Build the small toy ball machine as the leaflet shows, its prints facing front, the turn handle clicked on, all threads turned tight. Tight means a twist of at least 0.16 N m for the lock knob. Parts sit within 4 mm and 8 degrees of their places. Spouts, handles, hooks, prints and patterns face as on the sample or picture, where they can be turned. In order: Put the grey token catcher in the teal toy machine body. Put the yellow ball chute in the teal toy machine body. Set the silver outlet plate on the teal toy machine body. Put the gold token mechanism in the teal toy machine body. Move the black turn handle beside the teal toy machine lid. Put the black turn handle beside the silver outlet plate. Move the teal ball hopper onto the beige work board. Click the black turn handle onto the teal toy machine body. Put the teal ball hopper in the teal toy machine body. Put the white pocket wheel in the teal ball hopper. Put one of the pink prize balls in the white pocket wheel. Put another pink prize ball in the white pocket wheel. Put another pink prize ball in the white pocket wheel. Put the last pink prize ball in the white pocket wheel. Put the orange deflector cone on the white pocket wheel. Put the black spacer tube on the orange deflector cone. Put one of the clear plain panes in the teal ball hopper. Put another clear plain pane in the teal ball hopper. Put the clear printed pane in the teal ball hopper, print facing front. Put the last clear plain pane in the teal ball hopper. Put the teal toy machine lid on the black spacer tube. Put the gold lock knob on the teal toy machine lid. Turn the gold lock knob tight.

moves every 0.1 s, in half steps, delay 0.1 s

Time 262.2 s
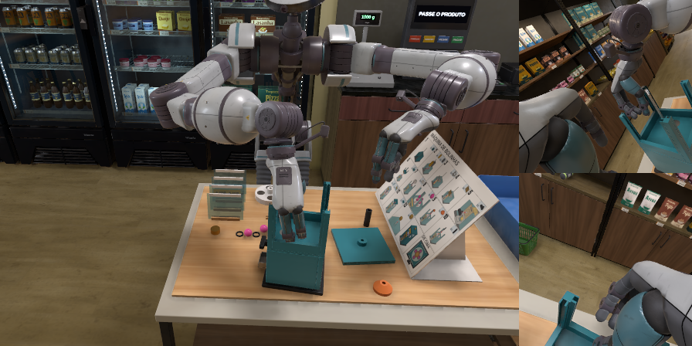C530 R523638426520597516487519403020t522538653i534578654m509579654e434602524 L576614445478595478568531567024t522472653i522412654m509445592e676581561

R500432500
R500446500
R500470500
hold
hold
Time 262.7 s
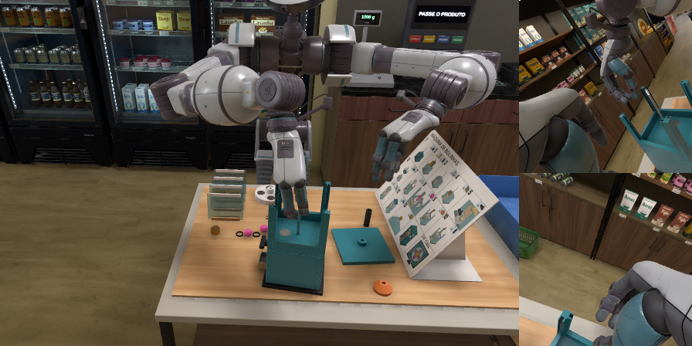C530 R523624427519597516487519403020t522538653i534578654m509579654e436595523 L576614445478595478568531567024t522472653i522412654m509445592e676581561

R499500498
hold
hold
Le501492502
Re498492501 Le499474503
Le497460502
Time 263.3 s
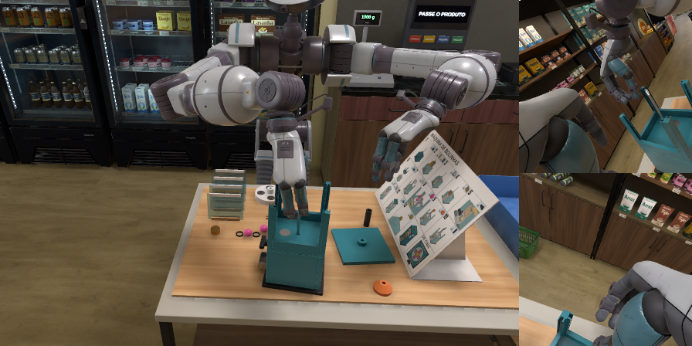C530 R523624426519597516487519403020t522538653i534578654m509579654e436595523 L576615445478595478568531567024t522472653i522412654m509445592e676579561

Le498460504
Le497464502
Le497464502
Re500498500 Le495458503
Le495466503
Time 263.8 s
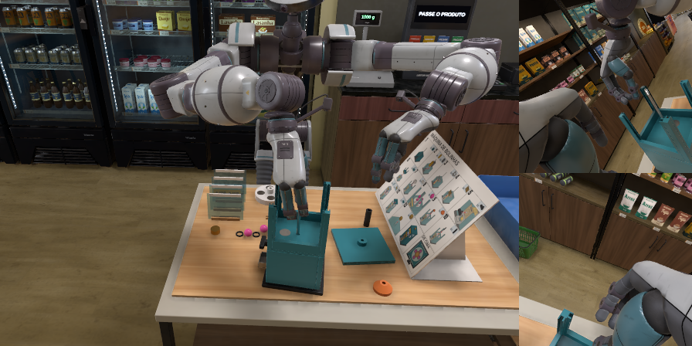C530 R523624426520597516487519403020t522538653i534578654m509579654e436594523 L576614445478595478568531567024t522472653i522412654m509445592e676570562

hold
hold
hold
L500502500
hold
R498496501 L498502504
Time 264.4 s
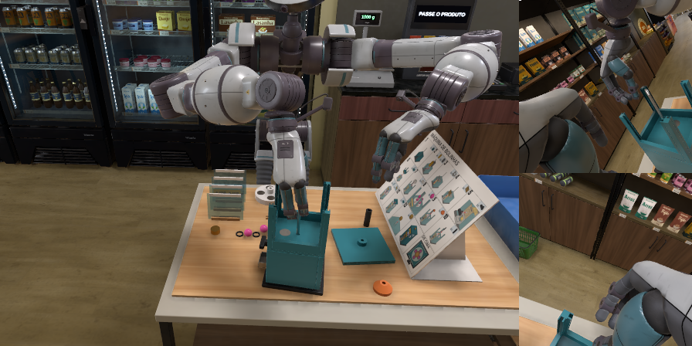C530 R523624426519597516487519403020t522538653i534578654m509579654e436594523 L576614445478595478568531567024t522472653i522412654m509445592e675566562

R492480510495496503500 L487510517502506499500
R482464525488492507500 L476520533506514499500
R464462548480488510500 L461530552509522499500
R448474569476486510500 L452536564512528500500
R434486584473484509500e384506559 L446544573512532500500e495526489
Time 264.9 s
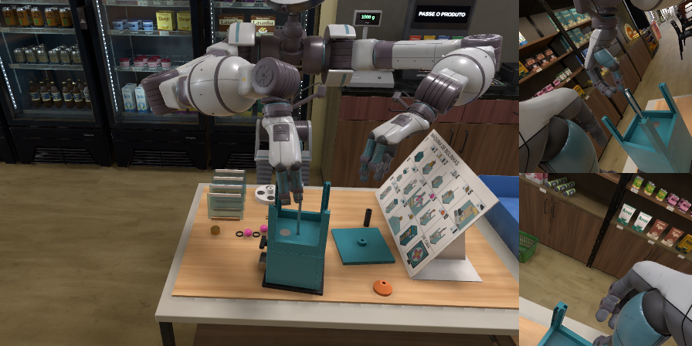C530 R517618433513599507492508401020t522538653i534578654m509579654e429592526 L570619453476596485575528560024t522472653i522412654m509445592e675569562

R430494592471482510500e379508571 L441546576513534499500
R428502593470482509500e380514580 L440550579512534497500
R430510589470482509500e387520587 L440550579514534496500
R438524580474484507500e402524585 L443552579514534496500
R451530565477486505500 L440546579514534496500
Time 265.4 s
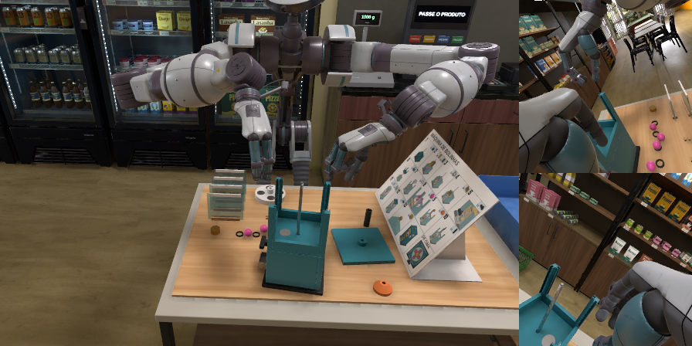C530 R499617454505598481507480402020t522538653i534578654m509579654e399596545 L555632473477597502590521538024t522472653i522412654m509445592e673575558

R468540543485490502500 L440552579513534494500
R485536521489492502500 L439548577513534494500
R496524505 L439550577513534494500e461516458
L442552578512534493500e458516458
R500500500500500500500 L440548579510534494500e451514455
